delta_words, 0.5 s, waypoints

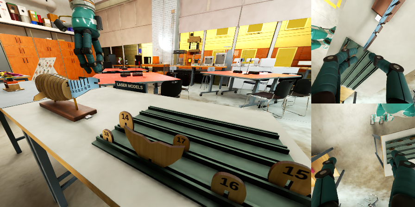R 368 -269 -171, 0 100 0, -75 0 66, 126, tips 0 -75 146, 12 74 147, -12 74 147. L -187 17 377, 6 100 -4, 0 4 100, 26, tips 0 22 145, 12 -21 147, -12 -21 147. Base. Head 41 20. Camera 1064, 0 34 94, 100 0 0

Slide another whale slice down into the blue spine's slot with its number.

R right 0 L right 90 down 55 near 52 tipaway 1 cw 29 tipleft 3 open 1t500500500i500500500m500500500 B500500500 E500500
